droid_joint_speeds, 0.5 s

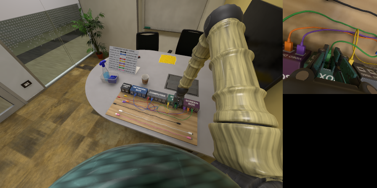R joints 115 17 -8 105 -2 -10 12, 643 -417 68, 0 -1 -100, 48 88 -1, 18. Torso joints 791. Camera 128 -12 887, 65 -10 -75, -15 -99 0

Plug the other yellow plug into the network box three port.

[0.13, -0.14, 0.04, 0.09, -0.06, -0.06, -0.06, 0.84, 0.000]
